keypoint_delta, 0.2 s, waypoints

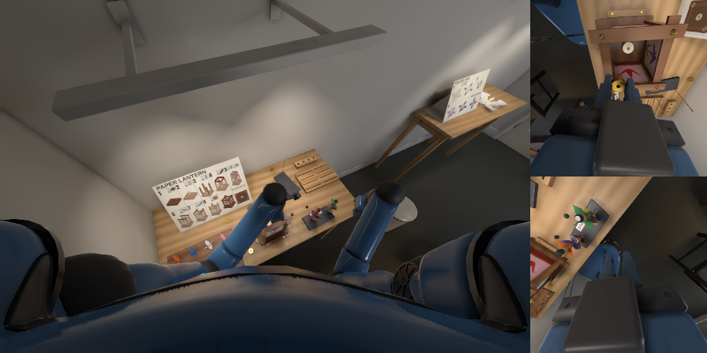R 393 708 269, 6 99 9, 98 -4 -22, 18. L 39 714 259, 4 100 6, -21 -5 98, 25. Base. Camera 965, 0 84 54, 100 0 0

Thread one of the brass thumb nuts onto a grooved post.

R500500500 L557499502499503469494499519 B500500500
